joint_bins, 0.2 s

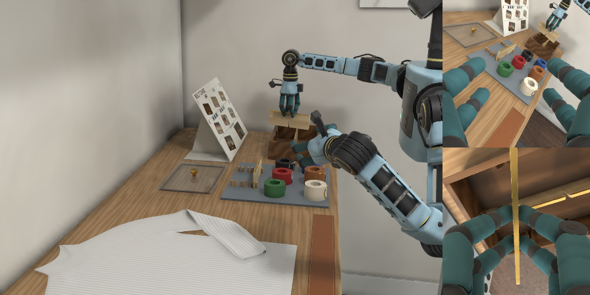R joints 82 73 -74 71 -94 97 -73, 479 -525 167, -1 1 -100, -32 -95 -1, 0, tips 19 -8 130, 19 7 130, -19 8 131, -19 -7 130. L joints -7 25 41 130 -70 91 -109, 373 247 280, 42 -89 -20, -79 -46 41, 59, tips 19 38 131, 19 -38 131, -19 -38 131, -19 38 131. Torso joints 725. Base. Camera 349 1396 629, 20 -93 -30, -98 -21 0

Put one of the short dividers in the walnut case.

125 131 128 106 126 123 75 0 128 128 128 128 128 128 128 128 128 128 128 128 128 128 128 128 128 128 128 136 128 128 128 128 128 128 128 128 128 128 128 128 128 128 128 128
